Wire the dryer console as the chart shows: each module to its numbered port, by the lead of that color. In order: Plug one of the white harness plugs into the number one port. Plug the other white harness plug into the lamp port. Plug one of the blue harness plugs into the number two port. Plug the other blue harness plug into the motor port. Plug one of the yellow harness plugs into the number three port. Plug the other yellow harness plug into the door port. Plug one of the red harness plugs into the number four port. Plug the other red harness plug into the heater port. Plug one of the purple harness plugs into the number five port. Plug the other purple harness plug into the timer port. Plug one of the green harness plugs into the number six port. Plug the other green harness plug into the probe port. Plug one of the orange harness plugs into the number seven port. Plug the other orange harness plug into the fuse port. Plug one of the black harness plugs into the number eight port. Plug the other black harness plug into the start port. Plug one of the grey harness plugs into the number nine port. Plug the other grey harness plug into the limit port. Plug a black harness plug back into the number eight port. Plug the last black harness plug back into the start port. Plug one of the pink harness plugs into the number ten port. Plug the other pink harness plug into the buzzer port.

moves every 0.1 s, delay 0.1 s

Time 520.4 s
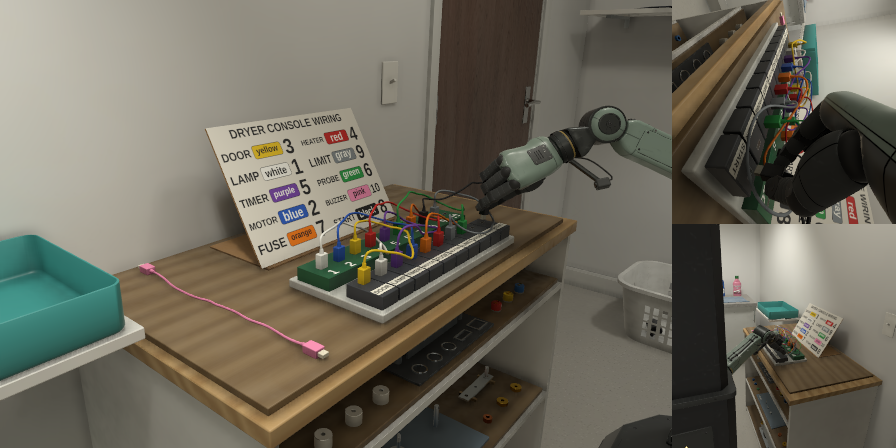C518 R577576521445570546427487433003t522541648i523571650m508554576r487552567e709561501

hold
R500500500504497497500
R499500500507494494500
R499500500507493493500
R499501500507493493500
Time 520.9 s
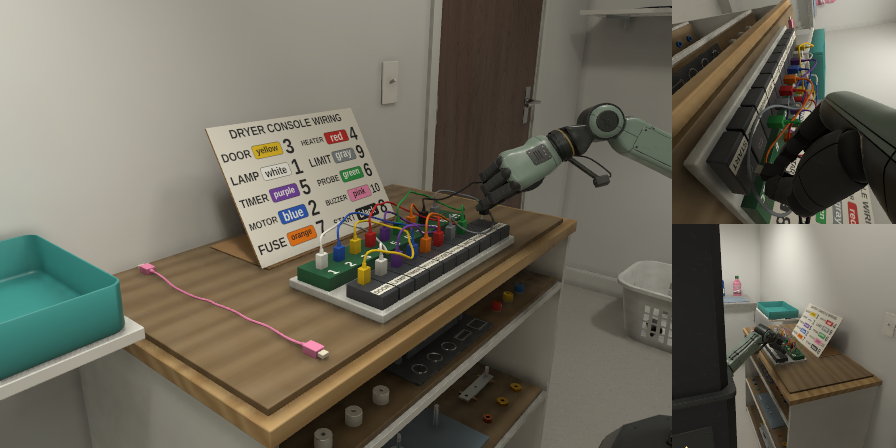C518 R577576521446570547429493429003t522541649i523571650m508554576r487552567e707561502

hold
R500499500501499499500
hold
hold
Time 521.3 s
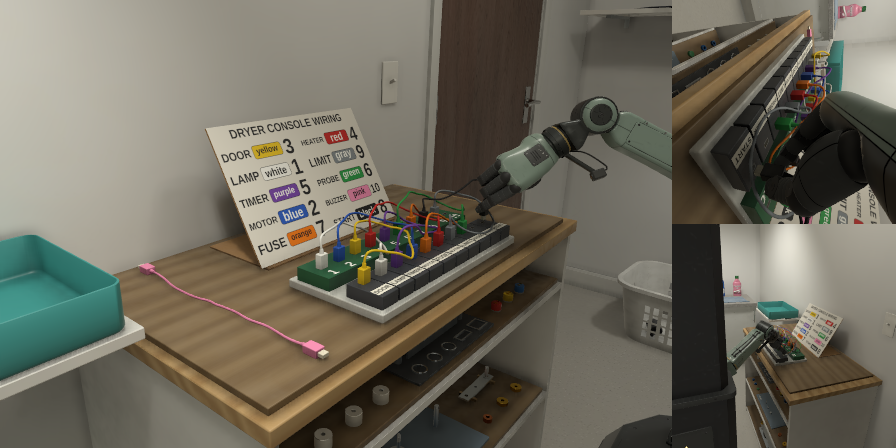C518 R577576521447570548434502425003t522541649i523571650m508554576r487552567e704560502

R500501500
R500502500500499500500
R500502500
R500502501
